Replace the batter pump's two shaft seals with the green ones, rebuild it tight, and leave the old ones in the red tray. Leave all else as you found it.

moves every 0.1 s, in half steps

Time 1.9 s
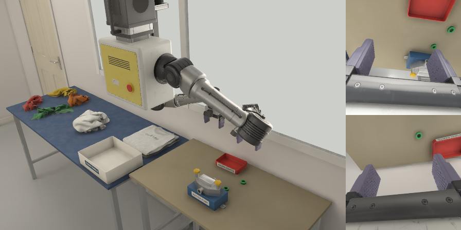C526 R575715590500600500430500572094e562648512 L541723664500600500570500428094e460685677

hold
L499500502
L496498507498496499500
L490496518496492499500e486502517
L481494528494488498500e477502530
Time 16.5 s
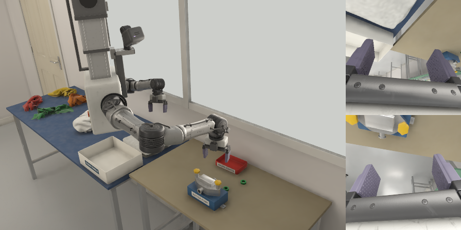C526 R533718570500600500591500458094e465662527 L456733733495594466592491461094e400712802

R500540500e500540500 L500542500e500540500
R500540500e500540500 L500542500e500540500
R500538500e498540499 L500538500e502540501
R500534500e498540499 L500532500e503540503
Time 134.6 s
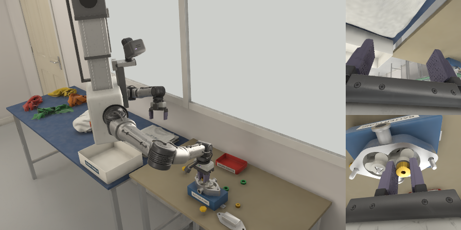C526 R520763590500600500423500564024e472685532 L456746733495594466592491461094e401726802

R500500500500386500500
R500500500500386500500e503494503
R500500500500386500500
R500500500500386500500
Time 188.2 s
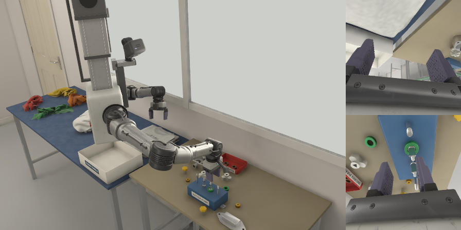C526 R532756586501600500427500431042e473686533 L456746733495594466592491461094e401725802

R579522567e580502573
R579558567
R568576555
R543588536
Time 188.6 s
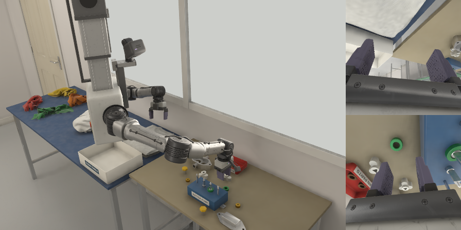C526 R548768599500600500427500431042e489689548 L456746733495594466592491461094e401726802

R524592521
R509576508
R502552501
R501526498
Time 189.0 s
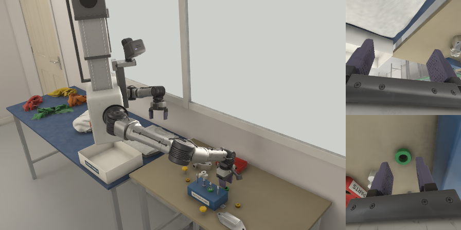C526 R549782601500600500427500431042e493697555 L456746733495594466592491461094e401726802

R500510497500500500500
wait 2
R500500500
hold
R500508500
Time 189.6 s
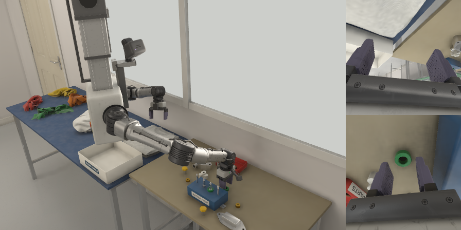C526 R550782600500600500427500431042e493698556 L456746733495594466592491461094e401726802

R500516500
R500526500
R500530500
R501526498e505508512
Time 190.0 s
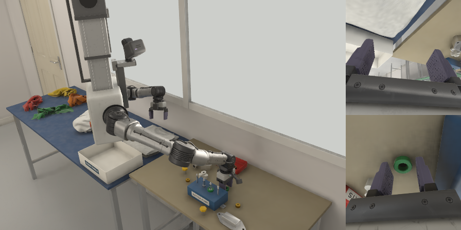C526 R550788600500600500427500431042e493700557 L456746733495594466592491461094e401726802

R500520500
R502512501
hold
hold
R500498500500500500477
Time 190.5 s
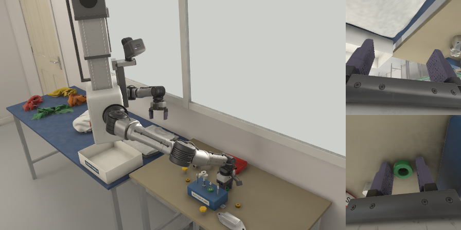C526 R550790600500600500427500431042e494701558 L456746733495594466592491461094e401725802

hold
hold
hold
hold
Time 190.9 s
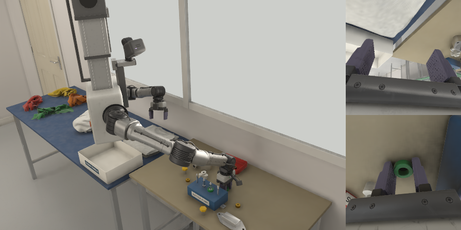C526 R550790600500600500427500431032e494701558 L456746733495594466592491461094e401725802

hold
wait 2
R500486500
R500470500
R501446498
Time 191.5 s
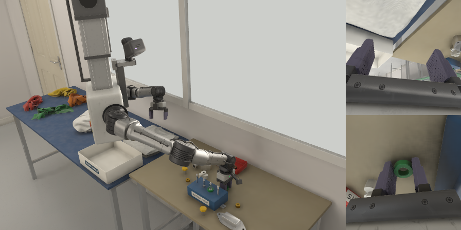C526 R550787600500600500427500431031e493700557 L456746733495594466592491461094e401725802

R498430499
R493418496
R480420493
R455426485e469460453
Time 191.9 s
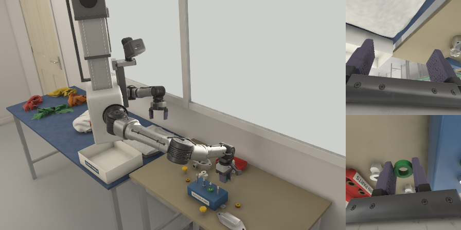C526 R549773600500600500427500431031e490692551 L456746733495594466592491461094e401725802

R430434477e452458436
R411442469e439464427
R401454465
R405466469
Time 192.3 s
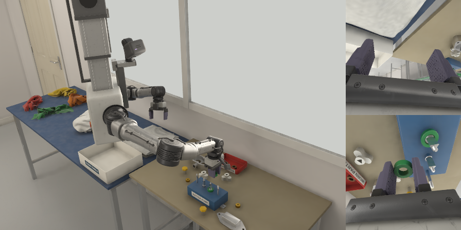C526 R531759594501600500427501431031e479686537 L456746733495594466592491461094e401726802

R417486474
R448508484
R478522492
R496520499
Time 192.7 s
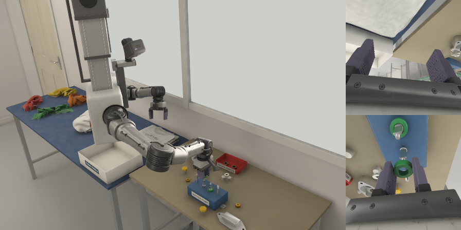C526 R520758591500600500427500431031e471686531 L456746733495594466592491461094e401726802

hold
R500502500
hold
hold
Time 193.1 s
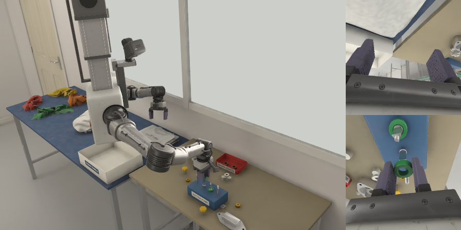C526 R519760590500600500427500431031e471686531 L456746733495594466592491461094e401726802

R500504500
R501508498
R501512498
R502512501
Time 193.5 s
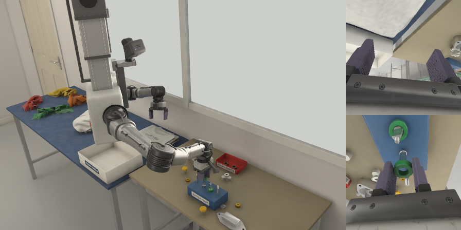C526 R520762590500600500427500431031e471687531 L456746733495594466592491461094e401726802

R500512500
R500510500
R497510500
R497510500
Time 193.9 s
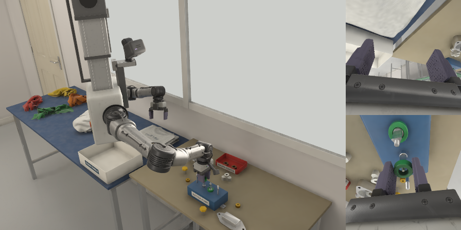C526 R520764590500600500427500431031e472687531 L456746733495594466592491461094e401726802

R497512500
R497512500
R497512500
R497518500
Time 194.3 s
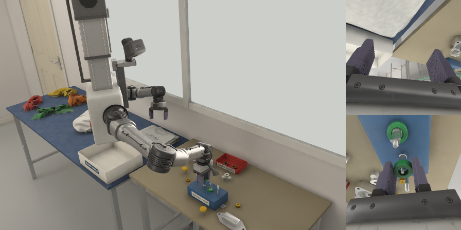C526 R519765590500600500428500431031e472688531 L456746733495594466592491461094e401726802

R497522500
R497522500
R494520500
R494522500
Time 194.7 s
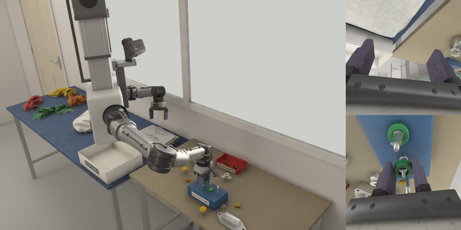C526 R520767591501600500428501431031e472689532 L456746733495594466592491461094e401726802

R496522499
R493522499
R493522499
R494522500
